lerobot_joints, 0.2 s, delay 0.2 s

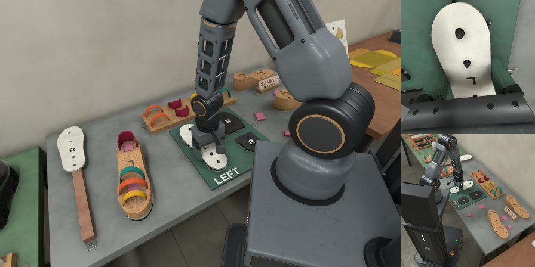R joints 28 34 136 -2 10 -161, 327 -145 30, 1 -1 -100, 72 70 0, 74. Torso joints 588. Base. Camera 203 361 555, 21 -72 -66, -97 -24 -5
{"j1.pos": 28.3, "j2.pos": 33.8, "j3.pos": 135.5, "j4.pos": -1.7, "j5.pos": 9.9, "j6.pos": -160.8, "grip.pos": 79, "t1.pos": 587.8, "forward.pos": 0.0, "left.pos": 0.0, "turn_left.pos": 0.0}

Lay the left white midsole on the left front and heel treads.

{"j1.pos": 28.4, "j2.pos": 34.2, "j3.pos": 135.4, "j4.pos": -1.5, "j5.pos": 9.7, "j6.pos": -161.1, "grip.pos": 92, "t1.pos": 587.6, "forward.pos": 0.2, "left.pos": 0.0, "turn_left.pos": 0.0}
